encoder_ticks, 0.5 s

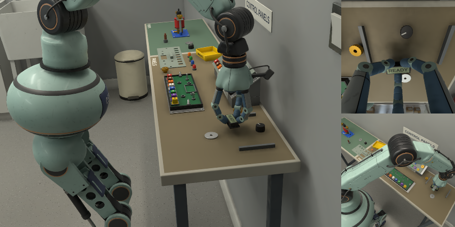R joints 39 45 80 6 50 78, 447 -375 38, 0 0 -100, -50 -86 0, 21, tips 0 -16 145, 14 6 144, -21 12 147. Torso joints 289. Base. Camera 231 -1361 542, 4 90 -43, 99 -8 -7
2491,2561,2958,2113,2615,2934,21,0,-16,145,14,6,144,-21,12,147,289,0,0,2048

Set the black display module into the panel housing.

2437,2430,3134,2110,2565,3006,7,0,-11,141,6,10,141,-5,0,139,289,0,0,2048
